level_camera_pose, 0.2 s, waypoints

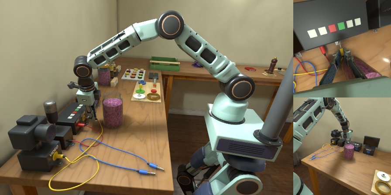R -239 441 693, -3 96 27, 5 -27 96, 12. Base. Camera 489, 2 42 91, 100 -6 0
R440610423497596527505473596012 B500500500

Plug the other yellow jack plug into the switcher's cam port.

R439610423498596527505473596000 B501500500
